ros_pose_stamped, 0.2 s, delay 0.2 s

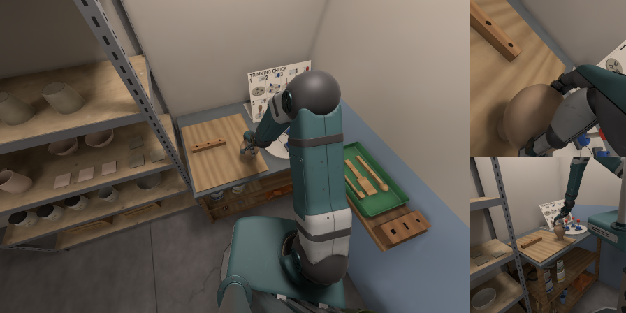R 539 197 119, 3 -7 -100, 89 45 0, 91, tips 15 -8 124, 21 97 125, 4 98 125. Camera 8 185 869, 52 9 -85, 17 -99 0
pose: {position: {x: 0.5390, y: 0.1974, z: 0.1190}, orientation: {x: 0.524, y: 0.851, z: -0.020, w: 0.031}}
gripper: {position: 0.0906}
thumb: {thumb_x: 0.0150, thumb_y: -0.0080, thumb_z: 0.1238}
index: {index_x: 0.0211, index_y: 0.0973, index_z: 0.1251}
middle: {middle_x: 0.0037, middle_y: 0.0978, middle_z: 0.1250}

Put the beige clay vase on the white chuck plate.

pose: {position: {x: 0.5416, y: 0.1939, z: 0.1390}, orientation: {x: 0.528, y: 0.849, z: -0.020, w: 0.031}}
gripper: {position: 0.0749}
thumb: {thumb_x: 0.0160, thumb_y: 0.0247, thumb_z: 0.1259}
index: {index_x: 0.0208, index_y: 0.0758, index_z: 0.1264}
middle: {middle_x: 0.0038, middle_y: 0.0862, middle_z: 0.1250}
